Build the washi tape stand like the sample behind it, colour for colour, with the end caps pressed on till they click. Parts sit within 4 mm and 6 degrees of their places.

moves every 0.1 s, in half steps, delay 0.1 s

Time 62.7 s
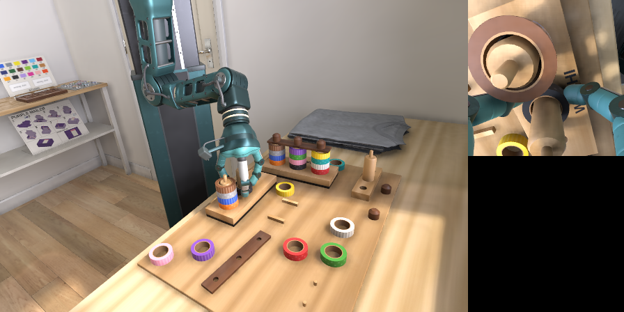C526 R495596400500600500488500599041t500470652i525515652m475514652e441545459

Rt500499500m499501500
Rt500498500i501501500m499501500
Rt500498500i502501500m498501500
Rt500497500i503502500m497502500
Rm497502500
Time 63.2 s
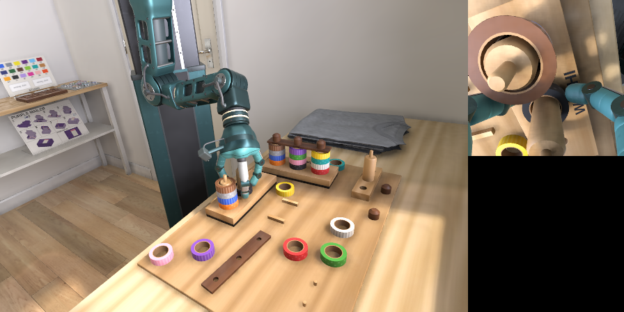C526 R495596400500600500488500599047t500468652i527516652m473516652e441545459

Rt500498500i502501500
hold
Rt500499500i501501500m499501500
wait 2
R500476500t500499500i501501500m499501500
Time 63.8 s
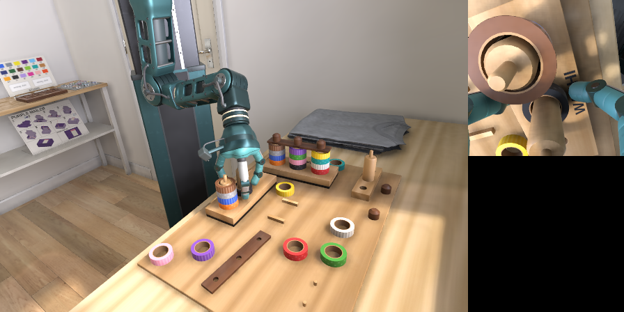C526 R495596400500600500488500599053t500465652i530517652m470518652e441545459

R500448500
R499426498
R493414493
R477420477503506501500
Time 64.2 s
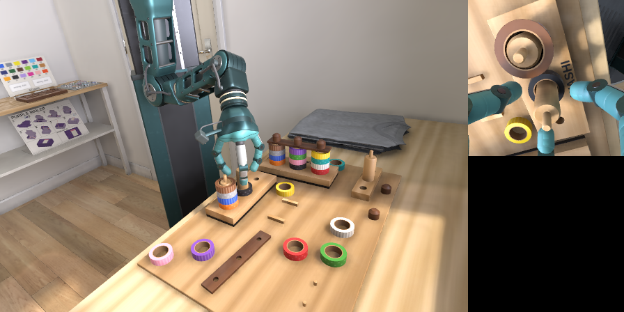C526 R494581400500600499488501599055t500464652i531518652m469518652e444546457

R462438458503512501500
R446464442501516502500
R435488433498518501500
R432506428498520501500
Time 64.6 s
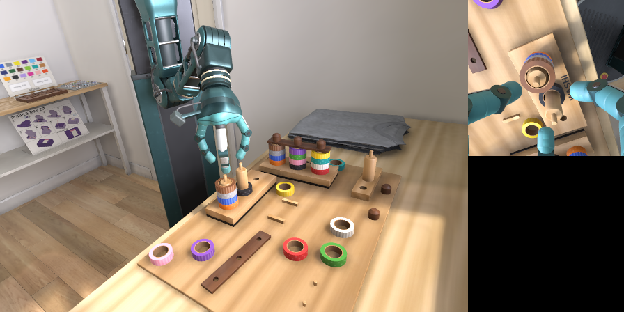C526 R483572388500600500499500600055t500464652i531518652m469518652e451547454

R433520429500520500500
R438536433498518501500
R441550438498516501500
R441556438498516501500
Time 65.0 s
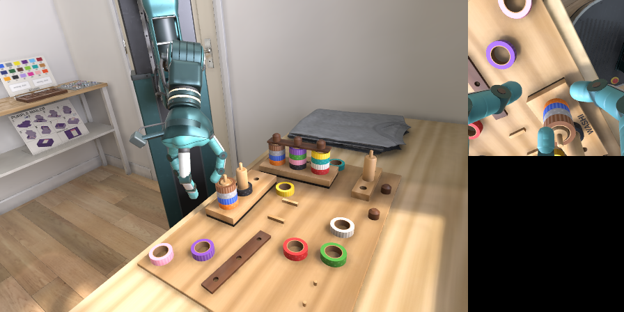C526 R469580374501600501513499599055t500464652i531518652m469518652e454547449

R443556437498518501500
R444556439498516501500
R446554442498516501500
R457544454498512501500
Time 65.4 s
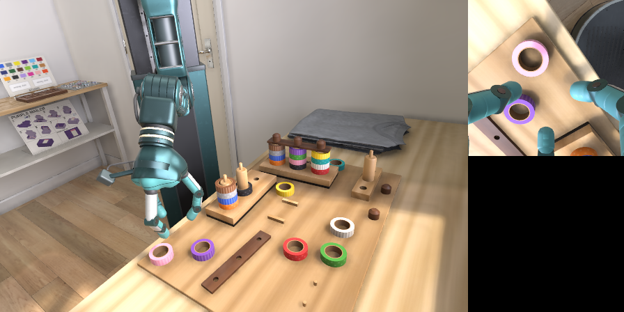C526 R456591360501600501526499597055t500464652i531518652m469518652e455547442

R471532469498508501500
R487516485
R497506495498502501500
R500500500
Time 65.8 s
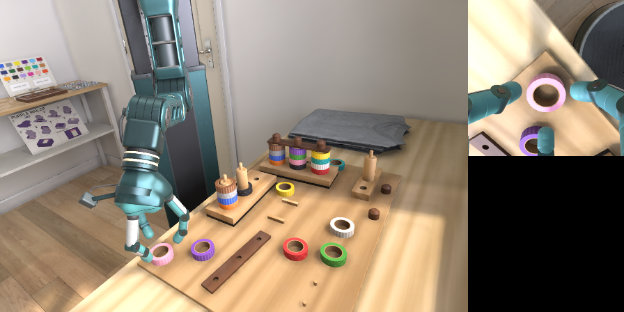C526 R452596356500600500529500596055t500464652i531518652m469518652e455546438

hold
R500502500
R500518500
R501532502
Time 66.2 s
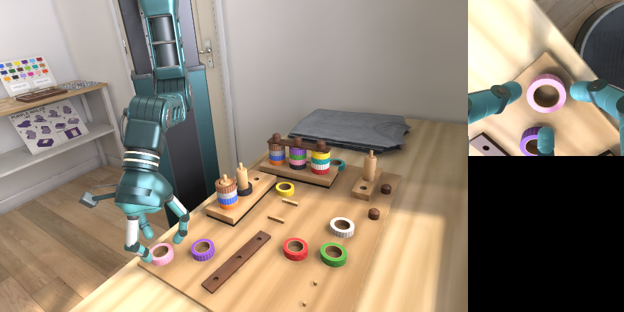C526 R452597356500600500529500596055t500464652i531518652m469518652e455546439

R501530502t500504499i495497499m505497499
R500522500t500501500i499499500m501499500
R500512500t500503499i496498499m504498499
Rt500499500i501501500m499501500
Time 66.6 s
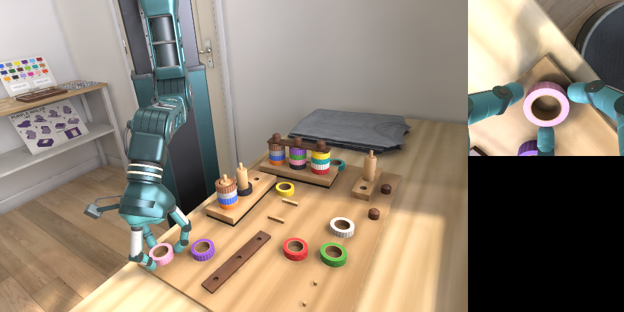C526 R452602356500600500530500596050t500466652i529517652m471517652e455546439

hold
Rt500501501i499499501m501499501
Rt500503501i497498501m503498501
Rt500504500
Rt500505500i495497500m505497500
Rt500503500i499499500m502499500
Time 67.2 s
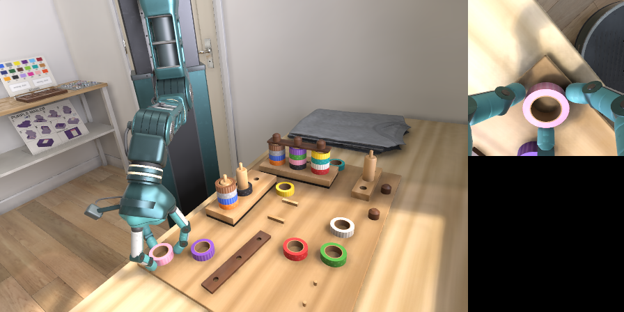C526 R452602356500600500529500596044t500469652i526515653m473515653e455546439

Rt500503499i495497498m505497498
Rt500506497i491495496m509495496
Rt500508497i488493495m512493495
Ri489494496m511494496
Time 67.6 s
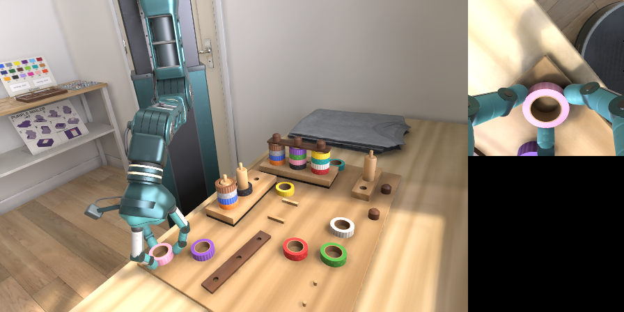C526 R452602356500600500529500596040t500471652i525514652m475514652e455546439

hold
hold
R510478510500496500500
R522456521500494500500
R540446541500488500500
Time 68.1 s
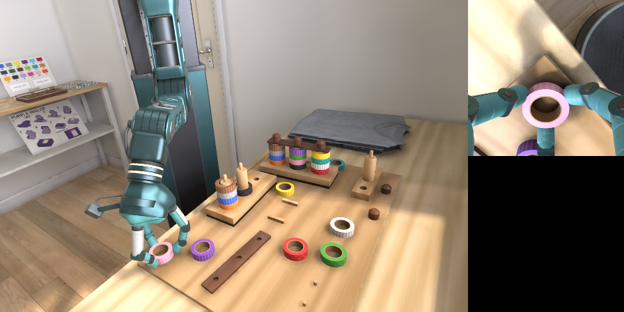C526 R454599358500600500528500596040t500471652i524514652m476514652e455547441

R554442558500482500500
R562440567503480501500
R562440567503480501500
R561442565502480499500
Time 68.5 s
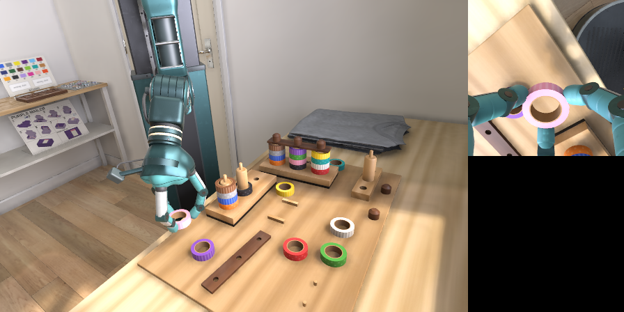C526 R465586370499600500515500599040t500471652i524514652m476514652e454547450

R564444566502480499500
R566452569502480499500
R568464572502478499500
R572480574502476499500
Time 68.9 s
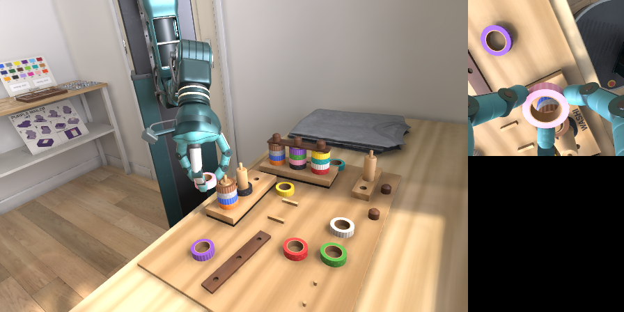C526 R479575384499600499500501600040t500471652i524514652m476514652e450547455

R571496573502478499500
R558506560502482499500
R541512542502486499500
R523510523
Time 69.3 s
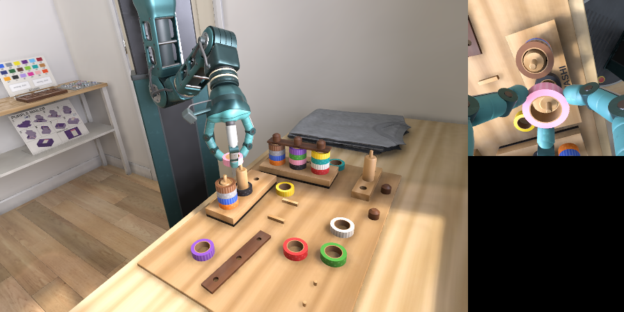C526 R493574399500600499485501599040t500471652i524514652m476514652e446546456

R507504507
R500500500502500499500
hold
R502502499
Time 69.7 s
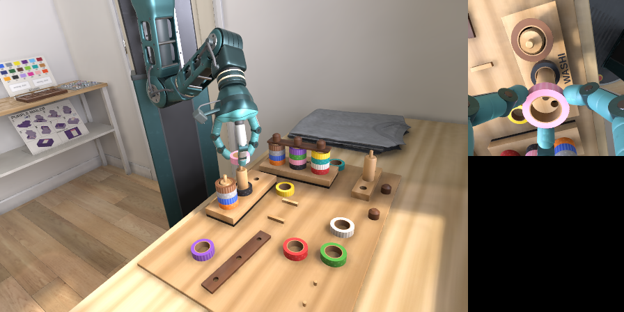C526 R494575400500600500483500599040t500471652i524514652m476514652e446546455

R502516499
R499530498
R497542499
R498548501
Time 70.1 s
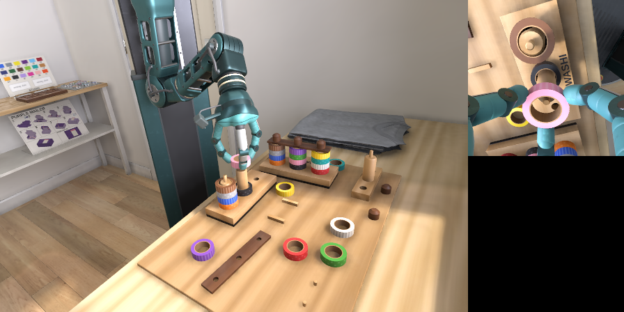C526 R495579400500600500483500599040t500471652i524514652m476514652e444546457

R500550500
R500548500
R500538500
R500526500t500506498i493495497m507495497
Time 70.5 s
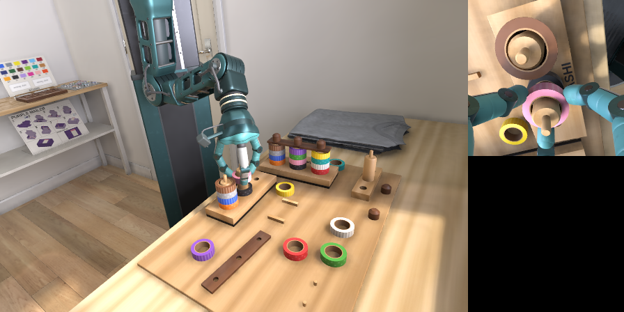C526 R494590400500600500483500599040t500471652i524514652m476514652e441545459

R500512500t500502499i497498499m503498499
Rt500499500i501500500m499500500
R500500500t500499500i501501500m499501500
Rt500498500i502501500m498501500
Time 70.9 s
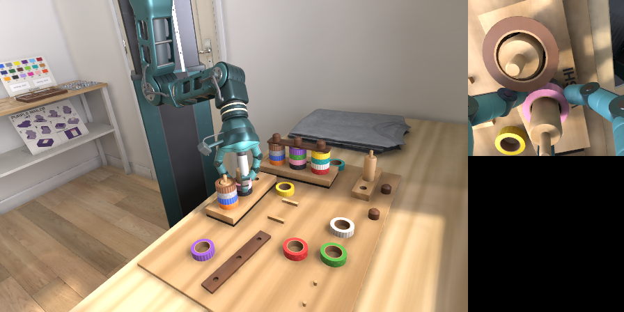C526 R494592400500600500483500599043t500470652i526515652m474515652e441545459

Rt500498500i502501500m498501500
Rt500496500i503502500m497502500
Ri503502500m497502500
hold
Ri502501500
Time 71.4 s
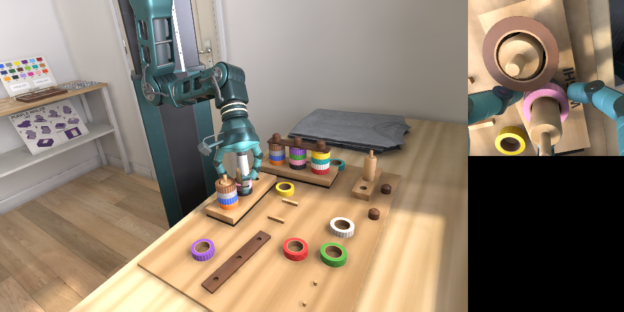C526 R494592400500600500483500599052t500466652i530517652m470517652e441545459

hold
Rt500499500
hold
Rm499500500
hold
R500496500t500499500i501501500m499501500
R502474499
R506448494
R515430480500504500500
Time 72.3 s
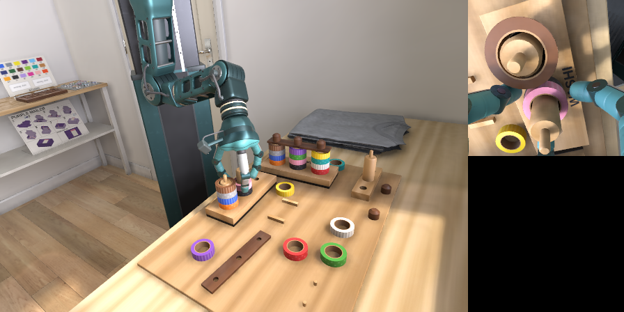C526 R495588400500600500483500599055t500464652i531518652m469518652e443545458

R525428466500508500500
R540458449501512502500
R553494435501516502500
R559520426500518500500
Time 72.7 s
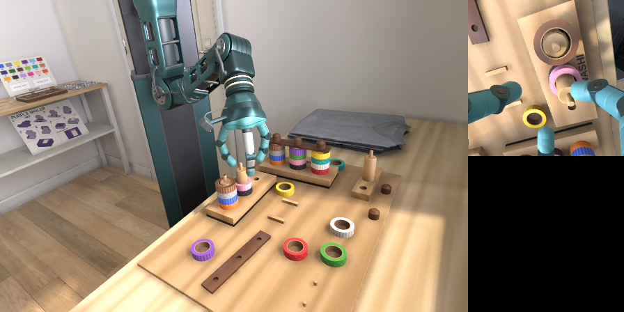C526 R501577391500600500490500599055t500464652i532518652m469518652e456547447

R560532421500518500500
R562536420500518500500
R564536420497518499500
R564538420497520499500
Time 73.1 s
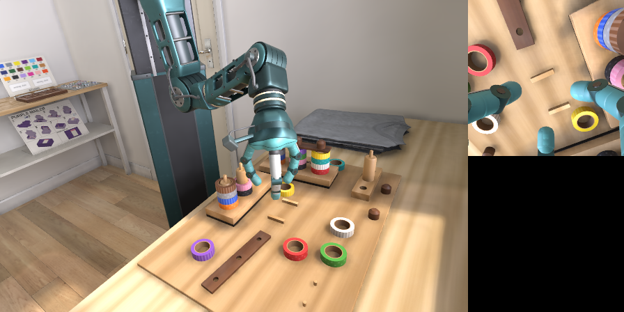C526 R515584374500600501504499600055t500464652i532518652m469518652e471544433

R563538419499520498500
R562536420499518498500
R559534424497518499500
R551528439497514499500
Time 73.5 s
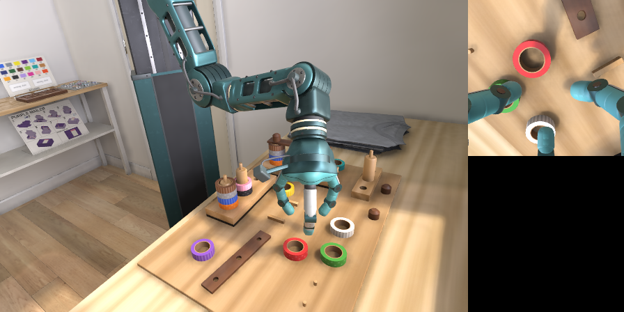C526 R528592356500600501518499598055t500464652i532518652m469518652e486534417

R536520456499510498500
R519512478
hold
hold
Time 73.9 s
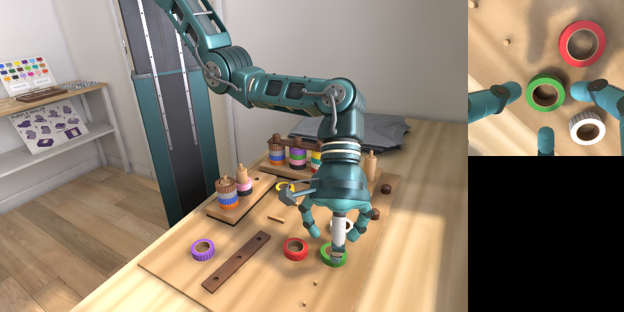C526 R535596348500600501524499597055t500464652i532518652m469518652e492528411

hold
R498516501
R500532500t500501500i499499500m501499500
R500532500t500502500i496498499m504498499
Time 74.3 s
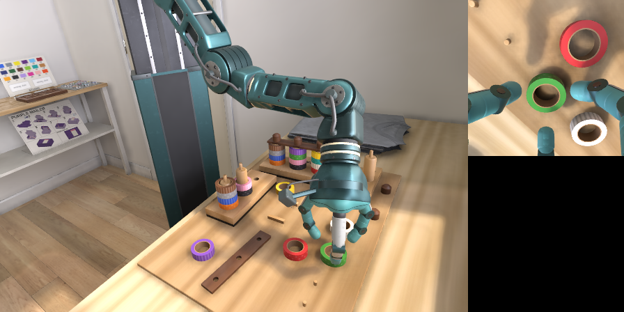C526 R534598349500600500524500597055t500464652i532518652m469518652e493528411

R500522500t500501500i499499500m501500500
R500510500t500502500i496498499m504498499
R500502500t500500501i501500501m499501501
hold
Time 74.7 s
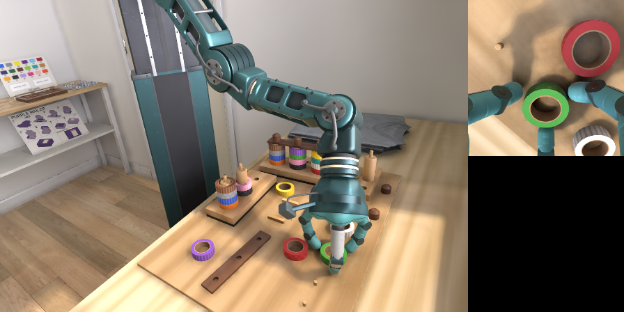C526 R535602348500600500524500597050t500466652i529517652m472516652e493527410

Rt500502500i499499500m501499500
Rt500506500i495497500m505497500
hold
Rt500505500i496498500m504498500
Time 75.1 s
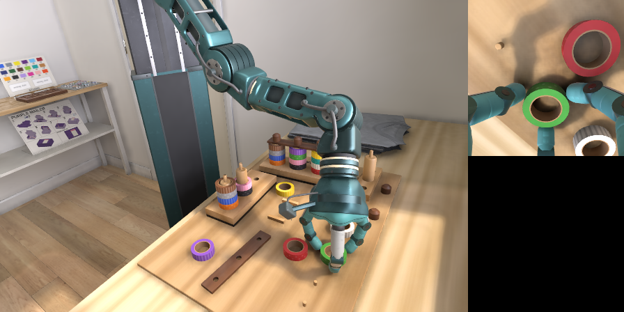C526 R535602348500600500524500597043t500470653i526515653m474515653e493527410

Rt500502499i498499499m503499499
Rt500505498i494496497m507496497
Rt500508497i489494496m511494496
Rt500509497i489494496m511494496
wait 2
R494484509
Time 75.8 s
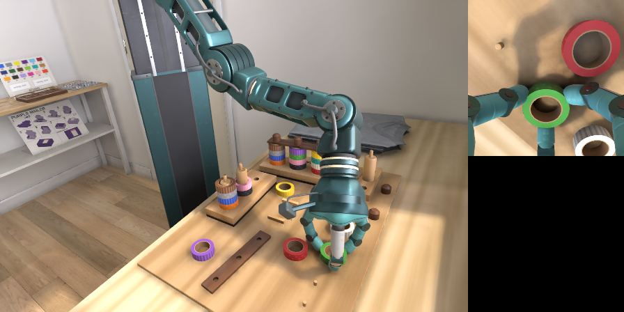C526 R535602348500600500524500597039t500472652i525514652m476514652e493527410

R485468520500496500500
R468462541500490500500
R454462560500486500500
R446462570500484500500
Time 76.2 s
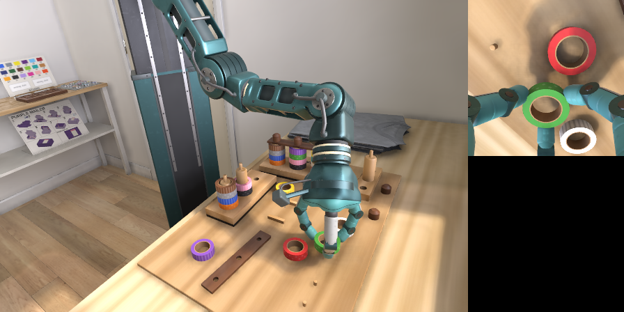C526 R530595355500600500519500598039t500472652i525514652m476514652e484537420

R444462571501484502500
R443462572501484502500
R443464570501484502500
R443464570501482502500
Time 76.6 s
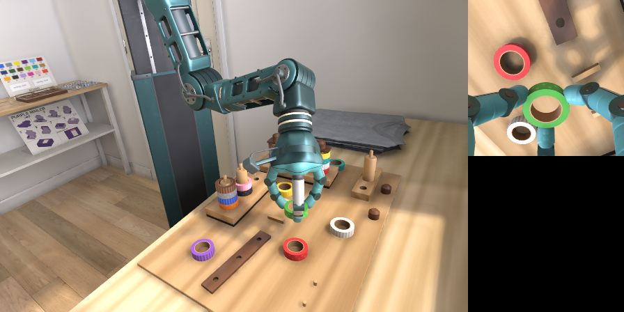C526 R518587370500600499507501600039t500472652i525514652m476514652e470544434

R444462571501482502500
R444462571502484499500
R444464571502484499500
R446466570501484502500
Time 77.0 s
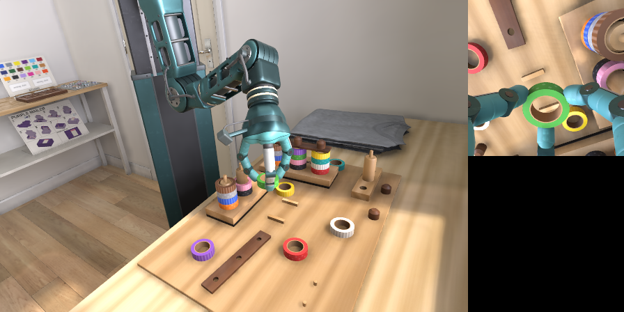C526 R506579386501600499495501600039t500472652i525514652m476514652e457547446

R448472566501484502500
R458488552501488502500
R471504536501492502500
R486506519
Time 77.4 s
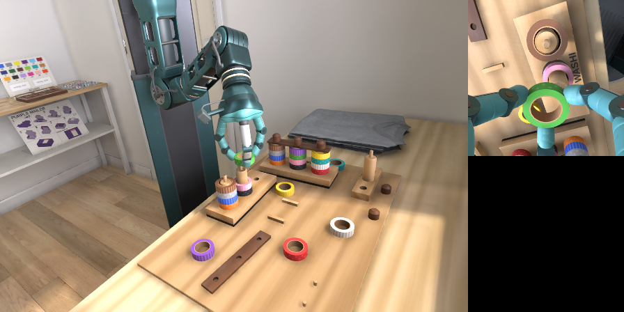C526 R496574399500600499484501599039t500472652i525514652m476514652e446546455

hold
R502502499502500499500
hold
R500500500
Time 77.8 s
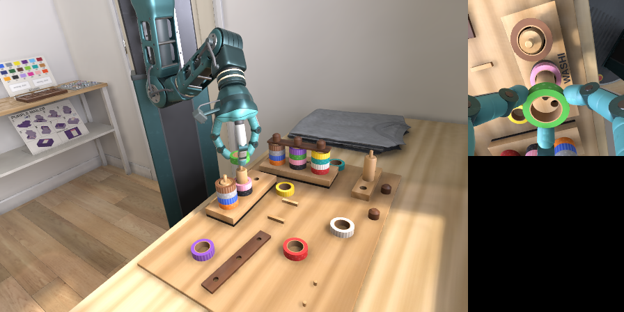C526 R495575400500600500483500599039t500472652i525514652m476514652e445546456

R500502500
R500514500
R499532498
R499548498
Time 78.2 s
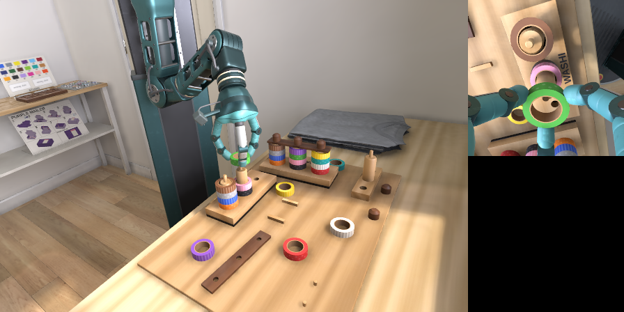C526 R495577400500600500483500599039t500472652i525514652m476514652e444546456

R500558500
R500548500
R500530500t500506498i493496497m508495497
Rt500502499i497498499m503498499
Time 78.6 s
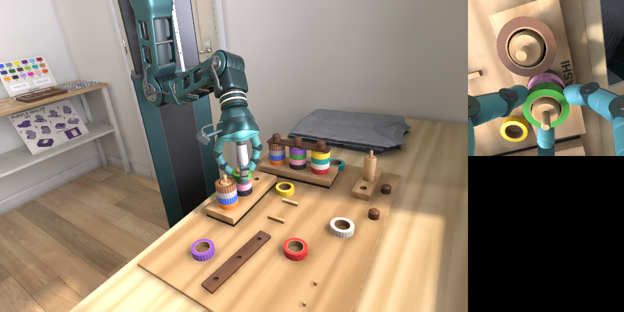C526 R495588400500600500483500599039t500472652i525514652m476514652e442545459

Rt500499500i501500500m499500500
R500500500t500499500m499501500
Rt500498500i502501500m498501500
Rt500498500i502501500m498501500
Rt500496500i504502500m496502500
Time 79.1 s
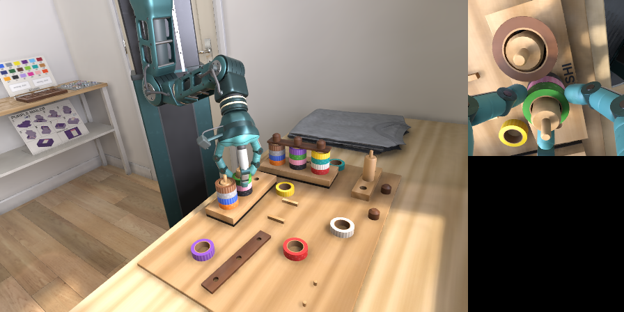C526 R495589400500600500483500599044t500469652i526515652m474515652e442545459

Rt500496500
hold
hold
hold
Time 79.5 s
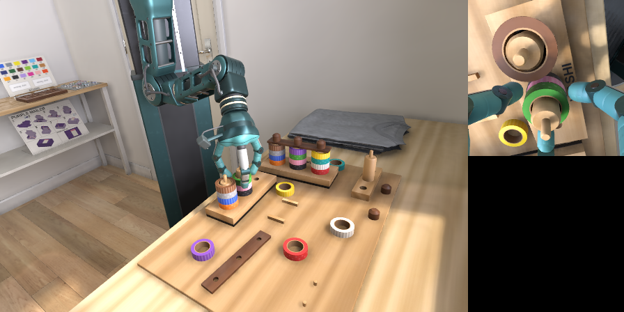C526 R495589400500600500483500599052t500465652i530517652m470517652e442545459

hold
R499476498t500499500i502501500m498501500
R497454492
R488442475500502500500t500499500
R478442457501506502500
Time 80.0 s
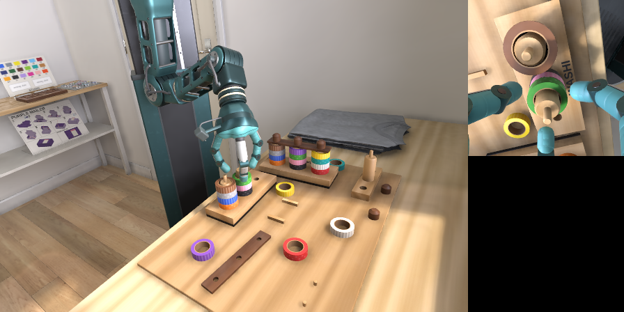C526 R493581398500600500484500599055t500464652i532518652m469518652e445546457

R471466440500508500500
R464496425498510501500
R460516419498512501500
R459526414500512500500
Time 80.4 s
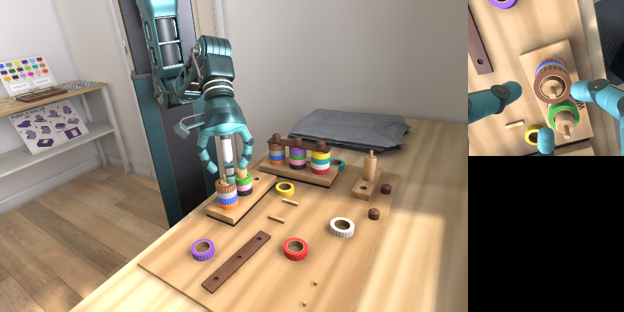C526 R486578383500600500491500600056t500464652i532518652m468518652e452547452

R460540419500512500500
R463552424498510501500
R465558430498510501500
R468556435498510501500
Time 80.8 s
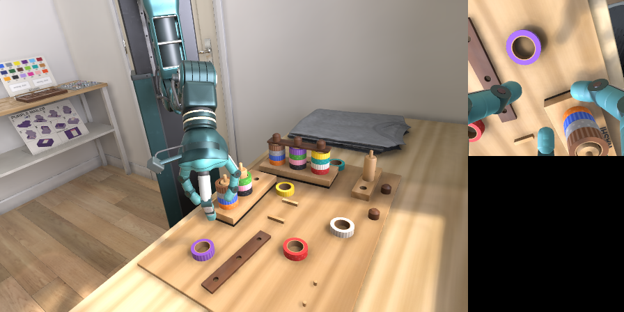C526 R477588366500600501499499600056t500464652i532518652m468518652e456547443

R475546449498508501500
R483534464
R490518482498502501500
hold
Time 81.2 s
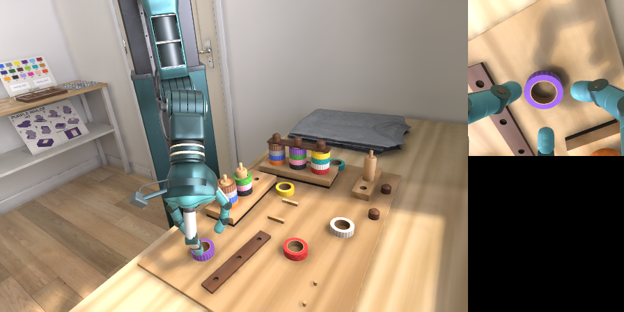C526 R473596357500600501503499600056t500464652i532518652m468518652e457546438

hold
hold
hold
R502518499
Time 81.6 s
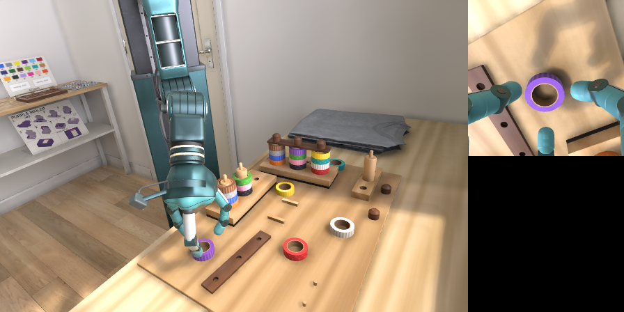C526 R473595357500600500504500600056t500464652i532518652m468518652e457546438

R502532499t500501500i498499500m501499500
R500532500t500503499i496498499m504497499
R500522500t500501500i499499500m501499500
R500512500t500503499i497498499m503498499
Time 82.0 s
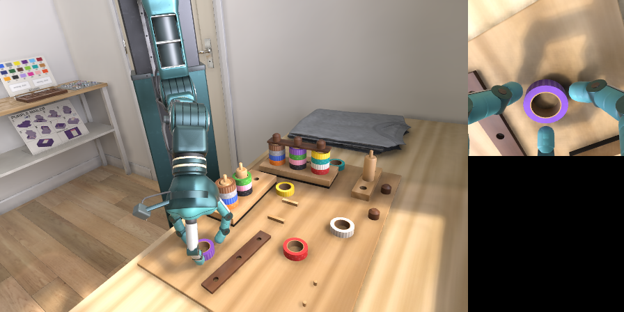C526 R473602357500600500504500600051t500466652i529517652m471517652e457546439

Rt500499501i501500501m499500501
hold
Rt500501501i499499501m501499501
Rt500505500i496498500m505497500
Rt500506500i495497500
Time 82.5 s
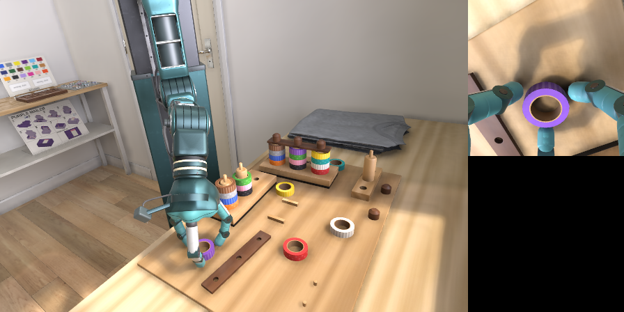C526 R473602357500600500504500600048t500467653i528516653m472516653e457546439

Rt500506500i495497500m505497500
Rt500502499i498499499m503498499
Rt500505498i494497497m507496497
Rt500508497i490494496m511494496
